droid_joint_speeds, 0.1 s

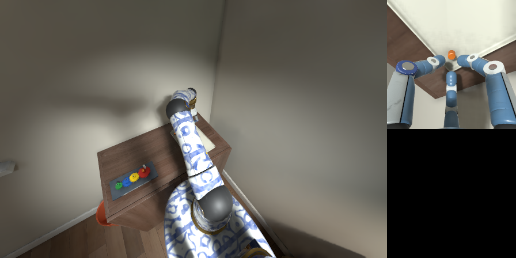R joints 3 62 -39 67 40 61 -73, 616 -232 51, 4 -2 -100, 87 50 3, 23, tips 0 -20 146, 17 9 146, -17 10 146. Torso joints 532. Base. Camera 7 111 754, 57 -34 -75, -51 -86 0

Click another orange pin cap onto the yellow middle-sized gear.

[0.05, 0.16, 0.08, -0.04, 0.04, -0.13, -0.02, 0.84, 0.000, 0.000, 0.000, 0.000, 0.000, 0.000, 0.000, 0.000, 0.000, -0.001, 0.000, 0.000, 0.00]
